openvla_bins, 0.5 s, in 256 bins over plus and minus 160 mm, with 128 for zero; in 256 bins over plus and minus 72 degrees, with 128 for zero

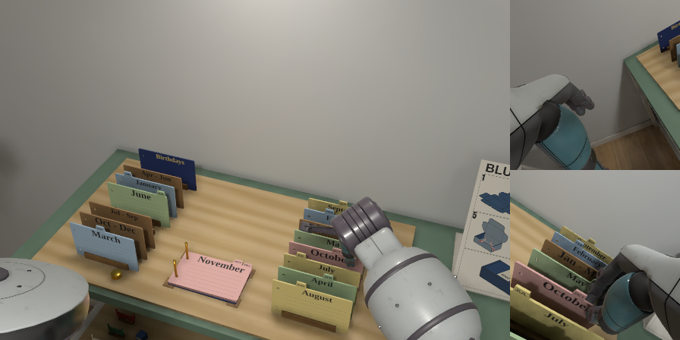R 211 187 1186, 2 75 66, 35 -63 70, 0, tips 22 49 152, 34 68 154, 10 68 154. L -714 -13 1235, -1 80 60, -21 59 -78, 119, tips 21 13 152, 30 -130 154, 6 -130 154. Base. Camera 985, 1 -80 -61

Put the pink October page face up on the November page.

104 61 88 127 128 128 0 128 128 128 128 128 128 128 128 128 128 128 128 128 128 128 255 128 128 128 128 128 128 128 128 128 128 128 128
